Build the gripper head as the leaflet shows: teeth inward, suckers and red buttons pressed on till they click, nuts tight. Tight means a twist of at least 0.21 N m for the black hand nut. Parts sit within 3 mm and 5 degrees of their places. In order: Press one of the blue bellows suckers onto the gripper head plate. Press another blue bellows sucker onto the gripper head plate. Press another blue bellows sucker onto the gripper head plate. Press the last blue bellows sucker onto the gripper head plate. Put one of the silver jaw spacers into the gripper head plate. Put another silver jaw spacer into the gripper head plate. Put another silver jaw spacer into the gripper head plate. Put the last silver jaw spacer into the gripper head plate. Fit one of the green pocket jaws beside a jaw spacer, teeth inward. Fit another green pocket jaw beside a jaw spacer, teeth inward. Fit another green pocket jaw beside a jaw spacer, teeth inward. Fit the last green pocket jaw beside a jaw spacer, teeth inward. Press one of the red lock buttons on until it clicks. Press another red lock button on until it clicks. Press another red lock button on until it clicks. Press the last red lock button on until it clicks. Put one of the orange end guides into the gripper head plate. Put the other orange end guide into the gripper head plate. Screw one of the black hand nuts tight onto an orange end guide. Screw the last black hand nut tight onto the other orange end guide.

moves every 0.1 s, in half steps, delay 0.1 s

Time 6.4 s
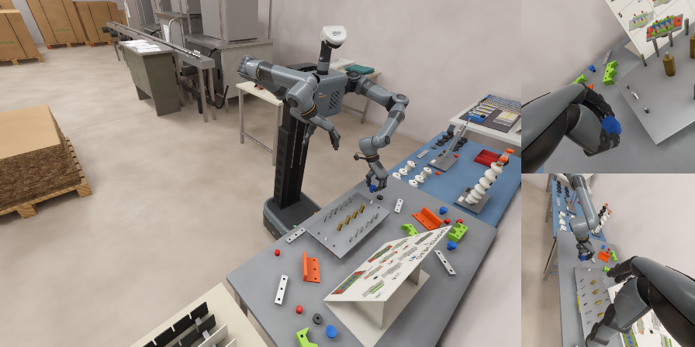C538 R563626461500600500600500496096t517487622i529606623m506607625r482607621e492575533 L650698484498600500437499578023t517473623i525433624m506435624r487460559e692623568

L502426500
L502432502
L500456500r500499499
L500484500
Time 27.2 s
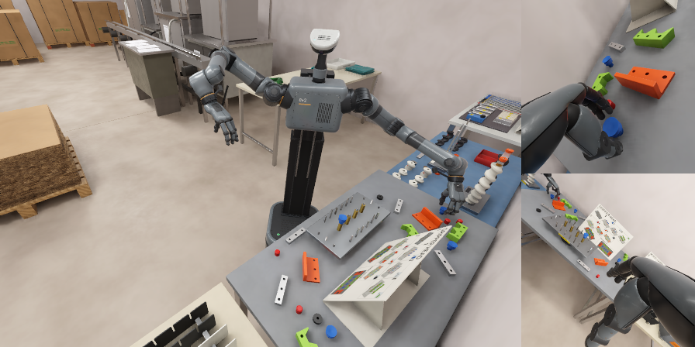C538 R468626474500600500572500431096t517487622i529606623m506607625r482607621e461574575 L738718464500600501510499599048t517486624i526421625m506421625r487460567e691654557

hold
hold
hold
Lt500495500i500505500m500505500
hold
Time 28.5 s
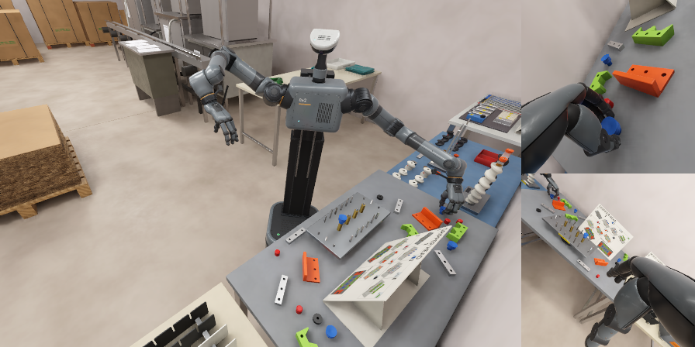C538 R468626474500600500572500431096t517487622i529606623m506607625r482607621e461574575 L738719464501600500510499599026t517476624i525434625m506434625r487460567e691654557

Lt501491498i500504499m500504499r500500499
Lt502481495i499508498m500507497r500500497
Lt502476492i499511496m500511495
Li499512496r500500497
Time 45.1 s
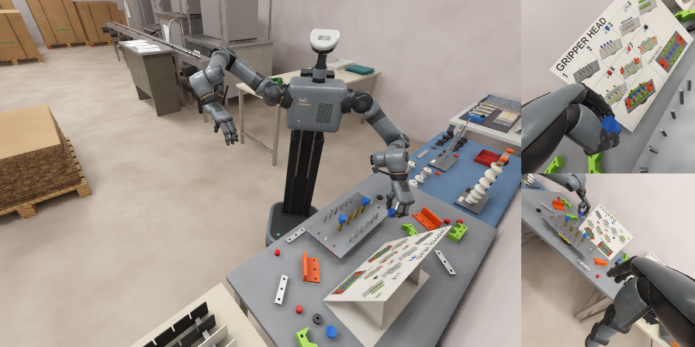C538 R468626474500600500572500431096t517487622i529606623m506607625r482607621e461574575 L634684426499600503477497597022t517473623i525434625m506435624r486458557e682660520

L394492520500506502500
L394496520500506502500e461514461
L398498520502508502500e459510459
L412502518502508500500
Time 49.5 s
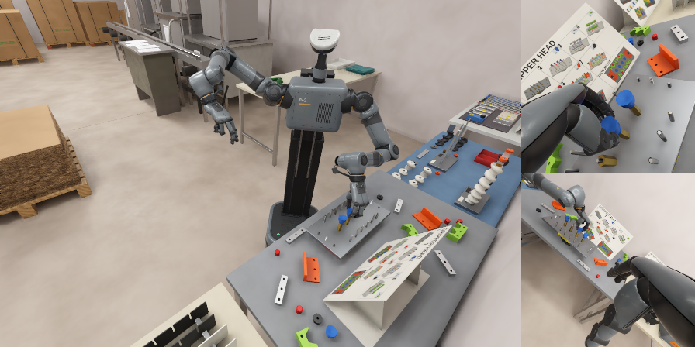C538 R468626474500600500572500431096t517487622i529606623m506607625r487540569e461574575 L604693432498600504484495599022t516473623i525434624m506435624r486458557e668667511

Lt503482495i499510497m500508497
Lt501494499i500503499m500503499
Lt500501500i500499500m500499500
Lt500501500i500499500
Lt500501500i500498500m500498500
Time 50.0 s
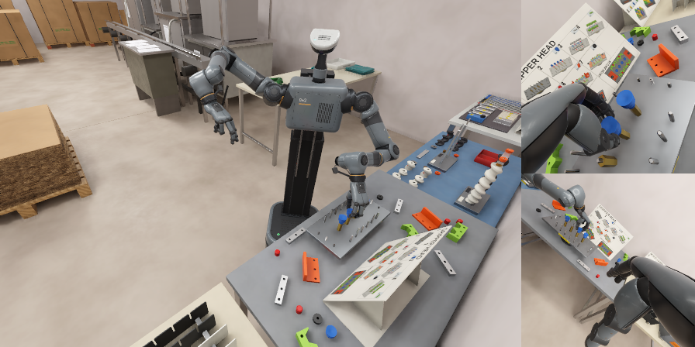C538 R468626474500600500572500431096t517487622i529606623m506607625r487540567e461574575 L604693431498600504484495599026t516476624i525433625m506434625r486458557e668667511

Lt500501500i500498500m500498500
Lt500505500i501494500m500494500r500501502
Lt500509499i501491500m500489499r500501505
Lt501507500i501493500m500491500r500501505
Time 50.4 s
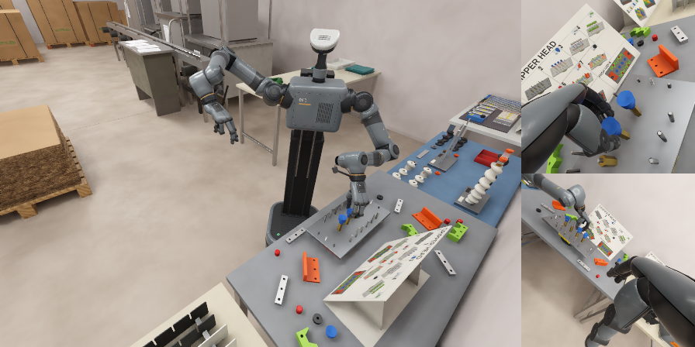C538 R468626474500600500572500431096t517487622i529606623m506607625r487540567e461574575 L604693432498600504484495599040t516482623i526425625m506425624r487459560e668667511

Lm500495500r500501506
Lr500501505
Lr500501504
L502496500t500499500
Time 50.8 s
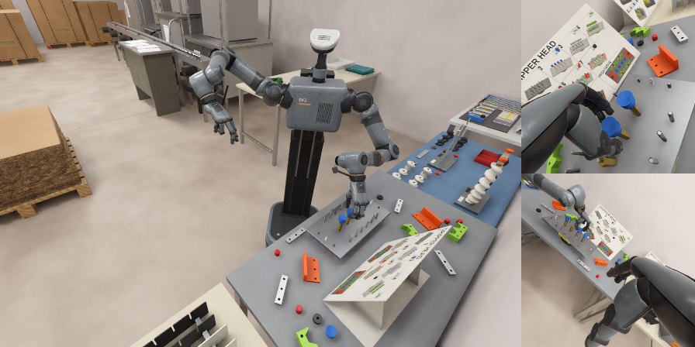C538 R468626474500600500572500431096t517487622i529606623m506607625r487540567e461574575 L604693432498600504484495599045t517484624i526423625m506423625r487460565e668667511

L508476500500502500500r500500501
L516454502500504500500r500500501
L534434503498506498500e528476495
L550424505498508498500
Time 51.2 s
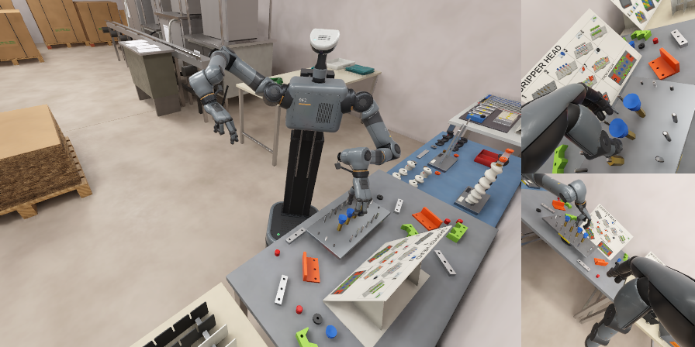C538 R467627474500600500572500431096t517487622i529606623m506607625r487540567e461574575 L609682432499600503488496599044t517483624i526423625m506423625r487460567e671664510

L564420505500510500500
L572422506500512500500
L576426506500514500500
L578428508500514498500
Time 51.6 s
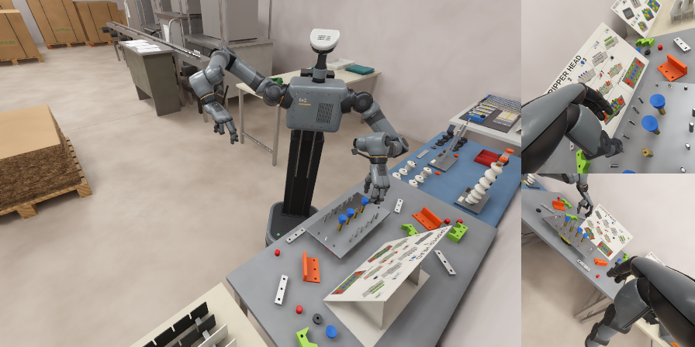C538 R468626474500600500572500431096t517487622i529606623m506607625r487540567e461574575 L622668433498600503496497600044t517483624i526423625m506423625r487460567e680658514

L580430508498514498500
L582432508498514500500
L584434508500514500500
L586434508500514498500
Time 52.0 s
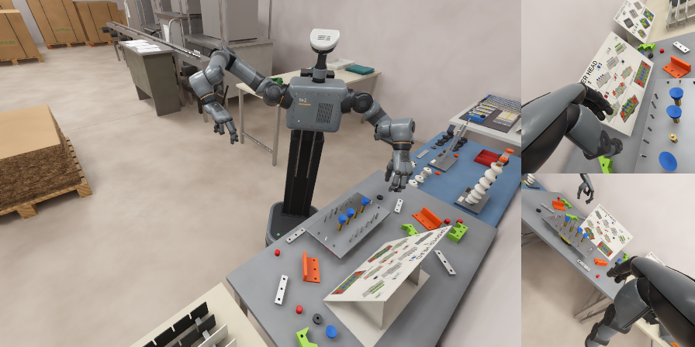C538 R468626474500600500572500431096t517487622i529606623m506607625r487540567e461574575 L640653435499600502506498600044t517483624i526423625m506423625r487460567e686654519

L586436510500514498500
L586438510500514500500
L588440510498514500500
L590444512498514498500e524468515
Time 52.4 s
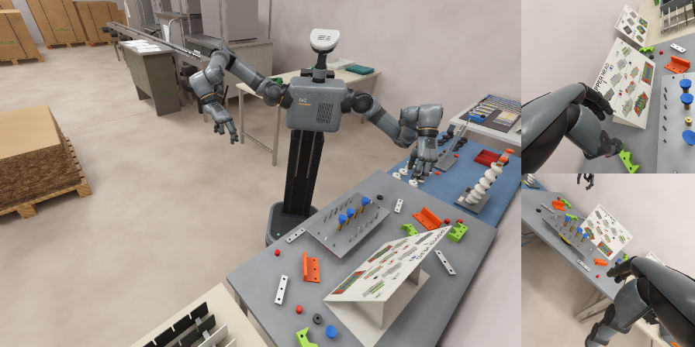C538 R468626474500600500572500431096t517487622i529606623m506607625r487540567e461574575 L661638437499600501519499598044t517483624i526423625m506423625r487460567e690650522

L588446512500514498500e530456517
L586448512500514500500e530452519
L576456510500512500500e528456523
L564468509500510500500
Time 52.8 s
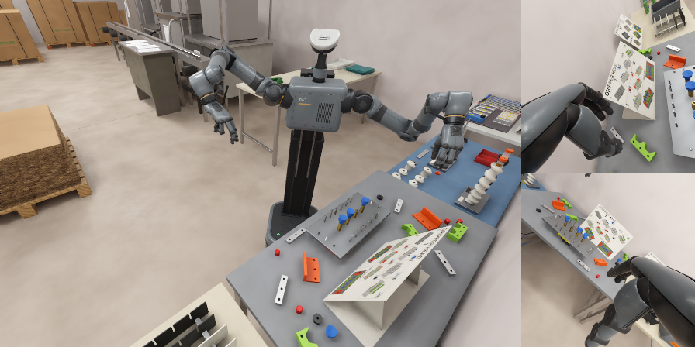C538 R468626474500600500572500431096t517487622i529606623m506607625r487540567e461574575 L678627440500600501528499596044t517483624i526423625m506423625r487460567e696641526

L550482507498508500500
L538494505498506500500
L522500502500504498500
hold
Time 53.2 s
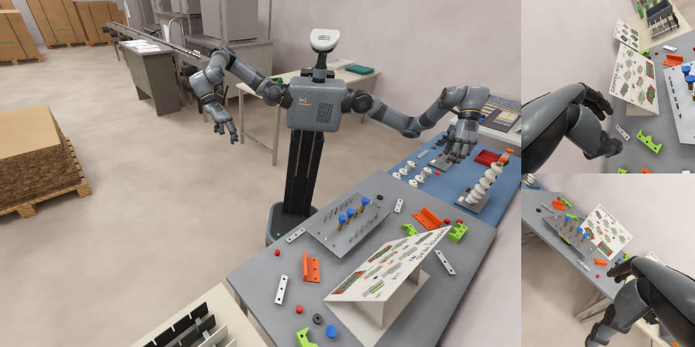C538 R468626474500600500572500431096t517487622i529606623m506607625r487540567e461574575 L685626441500600500532500595044t517483624i526423625m506423625r487460567e696640527

hold
hold
B500500497
B500500489
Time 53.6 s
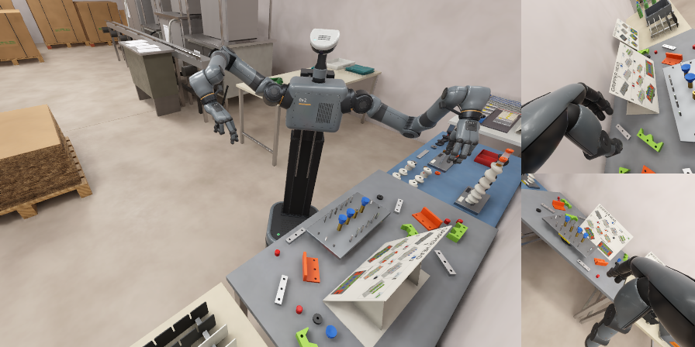C538 R467626475500600500572500431096t517487622i529606623m506607625r487540567e461574576 L685626440500600500533500594044t517483624i526423625m506423625r487460567e697639526

B500500477
R498500502 L498500500 B500500463
L494498500 B500500451
L494498500 B500500442
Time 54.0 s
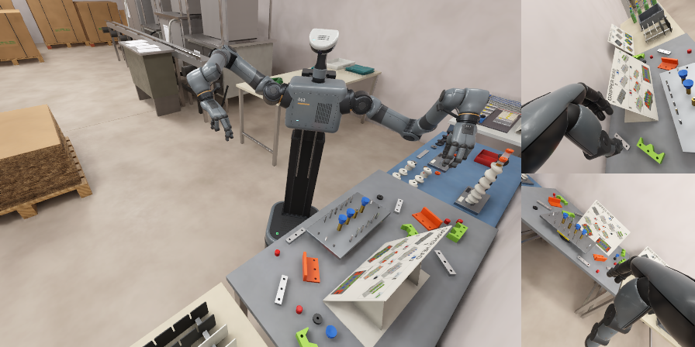C538 R459626486500600500565500424096t517487622i529606623m506607625r487540567e462574587 L672626431500600500541500591044t517483624i526423625m506423625r487460567e692639515

R496500502 B500500435
R498500502 B500500429
L500500500 B501500424
B501500421
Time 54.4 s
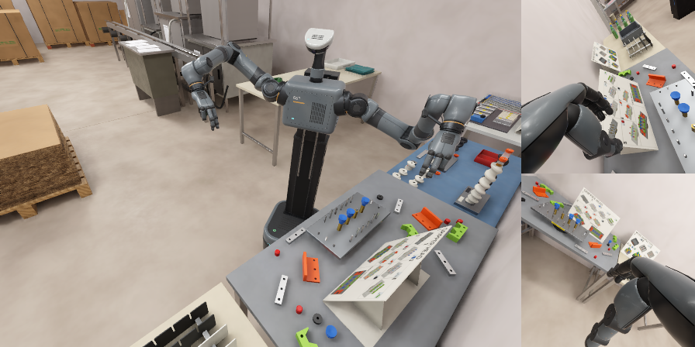C538 R442626516500600500546500411096t517487622i529606623m506607625r487540567e468574611 L636626413500600500562500579044t517483624i526423625m506423625r487460567e678639493

R500500502 B500500421
L498500500 B500500422
B501500426
B501500432
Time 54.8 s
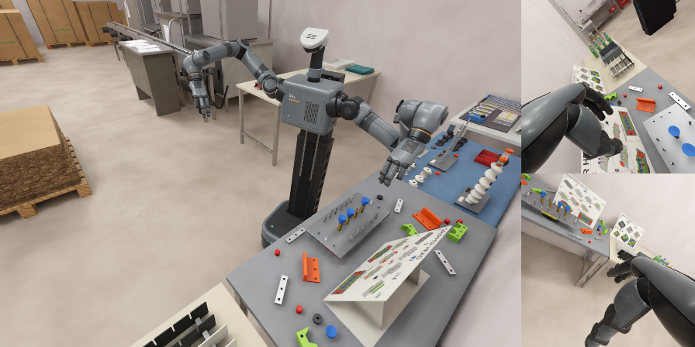C538 R433626549500600500525500403096t517487622i529606623m506607625r487540567e480574635 L598626404500600500578500563044t517483624i526423625m506423625r487460567e657639472

R500500498 B500500439
L502500498 B500500449
R502500498 L504500500 B501500460
B501500472
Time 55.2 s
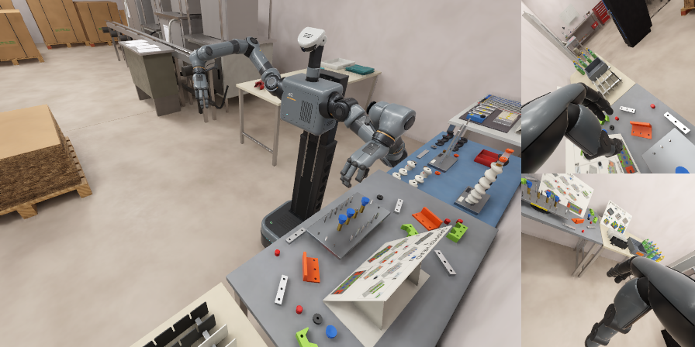C538 R431626568500600500511500401096t517487622i529606623m506607625r487540567e492574650 L576626403500600500585500552044t517483624i526423625m506423625r487460567e640639461

B500500484
R500498494 L504500498 B501500494
R502498496 B506500500
B515500501
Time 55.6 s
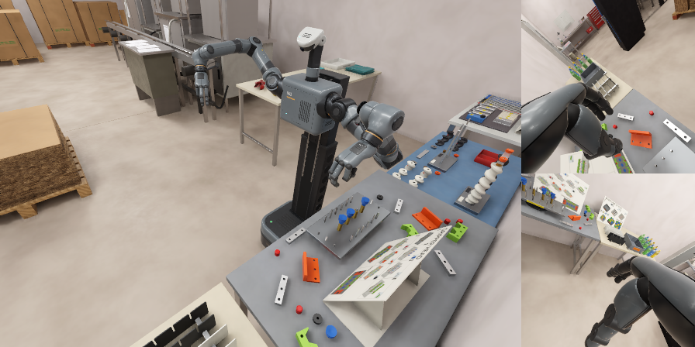C538 R431626571500600500509500400096t517487622i529606623m506607625r487540567e493574651 L572626402500600500587500550044t517483624i526423625m506423625r487460567e637639459

B524500500
L492504494 B532500498
B540500497
B547500497
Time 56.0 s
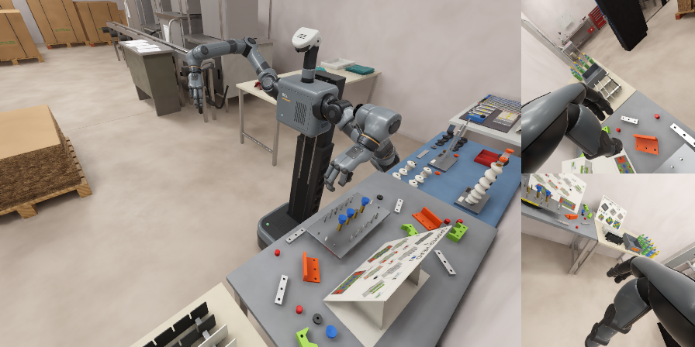C538 R421626562500600500509500400096t517487622i529606623m506607625r487540567e483574643 L562626394500600500587500550044t517483624i526423625m506423625r487460567e627639451

B554500498
B559500498
B563500499
B567500499
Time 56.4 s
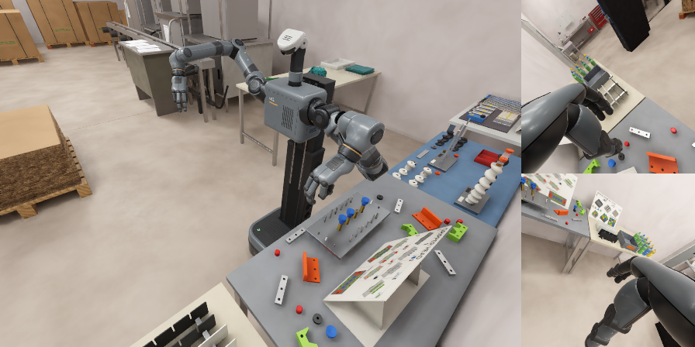C538 R402626547500600500509500400096t517487622i529606623m506607625r487540567e464574627 L543626378500600500587500550044t517483624i526423625m506423625r487460567e608639435

B570500499
B571500499
B571500500
B570500500
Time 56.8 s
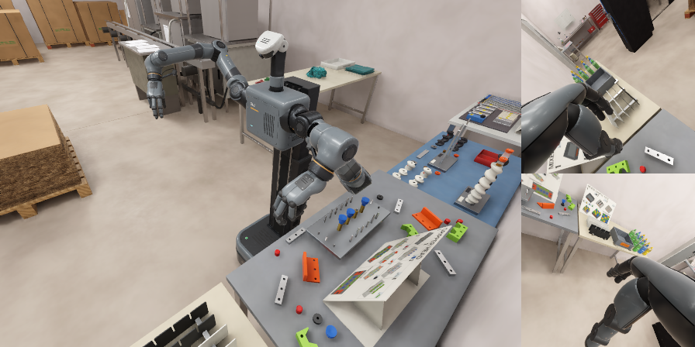C538 R375626524500600500509500400096t517487622i529606623m506607625r487540567e440574607 L517626356500600500587500550044t517483624i526423625m506423625r487460567e585639415

B568500500
B565500500
B561500500
B556499500
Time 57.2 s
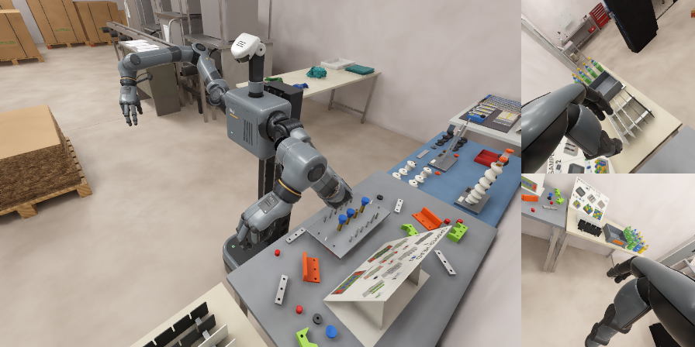C538 R357627508500600500509500400096t517487622i529606623m506607625r487540567e419574589 L498626340500600500587500550044t517483624i526423625m506423625r487460567e563639397

B550499500
B543500501
B536500502
B527500501
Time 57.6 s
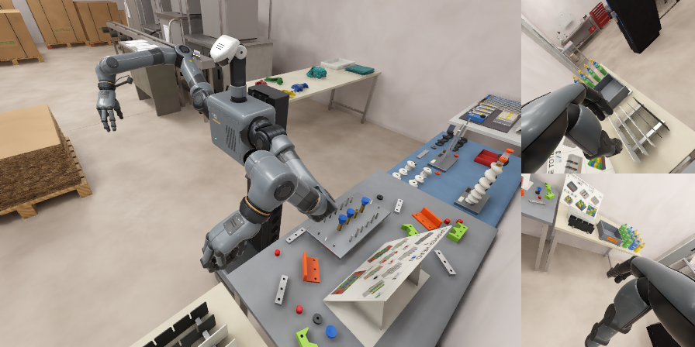C538 R342627496500600500509500400096t517487622i529606623m506607625r487540567e404574577 L483626327501600500587499550044t517483624i526423625m506423625r487460567e549639385

B519500499
B510500500
B503500502
B500500507
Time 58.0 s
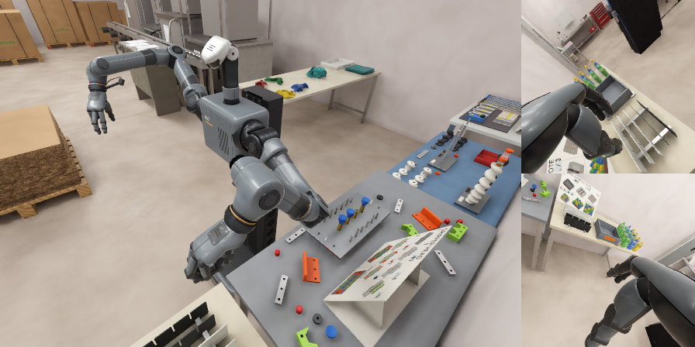C538 R338627493500600500509500400096t517487622i529606623m506607625r487540567e400574573 L479626324501600500587500550044t517483624i526423625m506423625r487460567e545639381

B499500514
B499500521
L500502496 B500500527
R498500496 L502502498 B500500532
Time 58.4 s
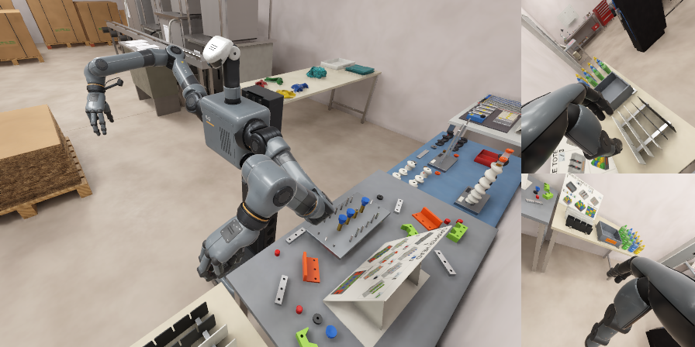C538 R338626484500600500515500401096t517487622i529606623m506607625r487540567e396574569 L490626324500600500583500555044t517483624i526423625m506423625r487460567e550639385

B500500537
R502500500 B500500543
B500500548
L502500500 B500500553
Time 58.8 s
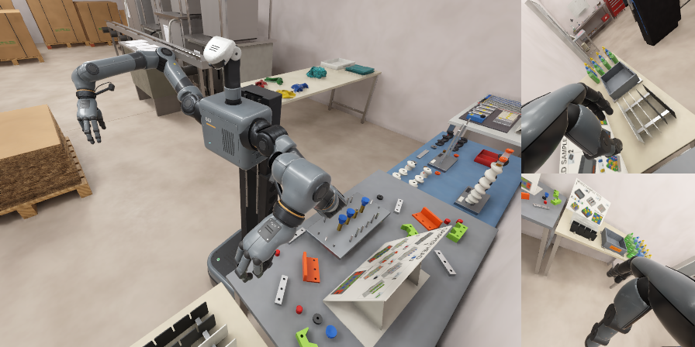C538 R341626465500600500528500404096t517487622i529606623m506607625r487540567e387574557 L513626327500600500575500566044t517483624i526423625m506423625r487460567e563639394

B500500558
R500500498 B500500562
L502500500 B500500567
B500500571
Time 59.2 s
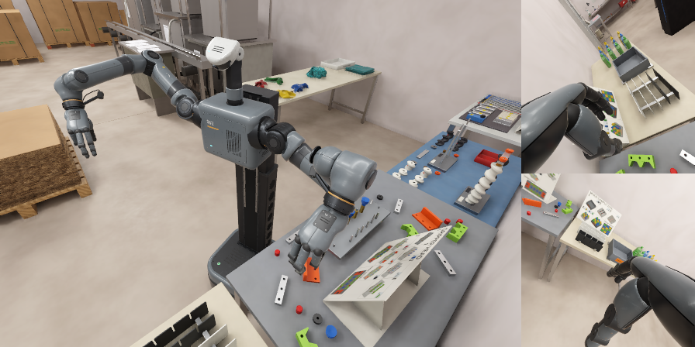C538 R347627441500600500543500410096t517487622i529606623m506607625r487540567e377575538 L539626333500600500564500577044t517483624i526423625m506423625r487460567e580640410

B500500574
B500500578
L502500500500498500500 B500500580
B500500583
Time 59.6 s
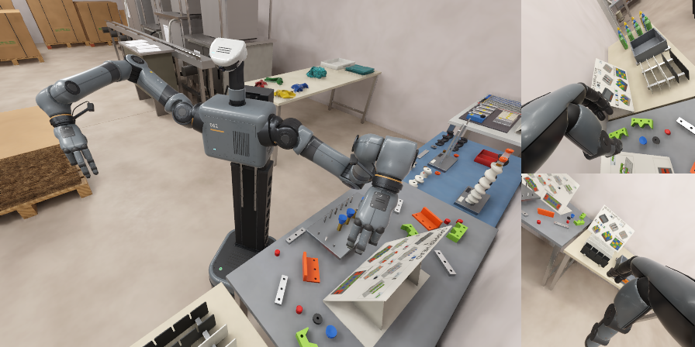C538 R363627411500600500563500422096t517487622i529606623m506607625r487540567e370575512 L574626350500600500544500590044t517483624i526423625m506423625r487460567e597640433

R502498500 L500498502 B499500585
B499500586
B500500587
B500500588
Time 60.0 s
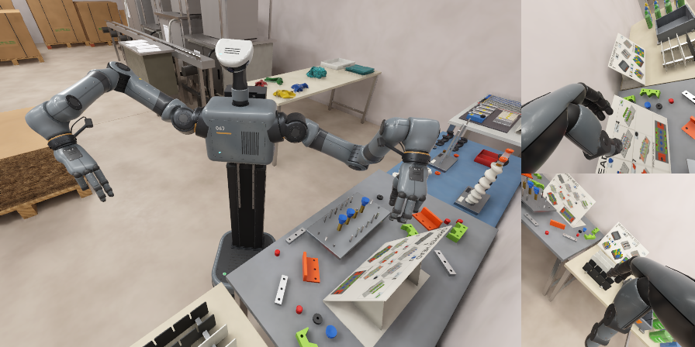C538 R388626383500600500580500440096t517487622i529606623m506607625r487540567e368575483 L607626377500600500520500598044t517483624i526423625m506423625r487460567e608640463

B500500588
B500500587
B500500586
B500500584
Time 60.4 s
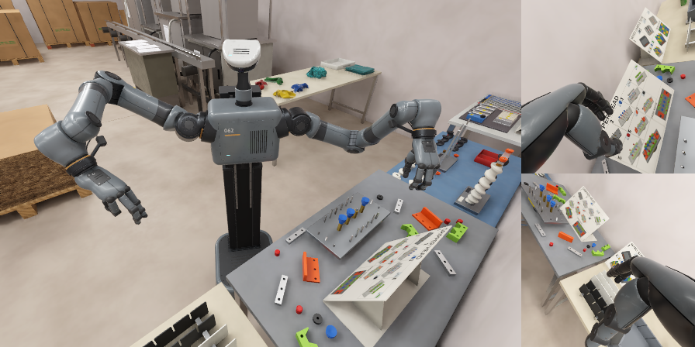C538 R419626361500600500593500463096t517487622i529606623m506607625r487540567e375575453 L633626412500600500494500600044t517483624i526423625m506423625r487460567e612640496

B500500582
B500500581
B500500578
L500500500 B500500574
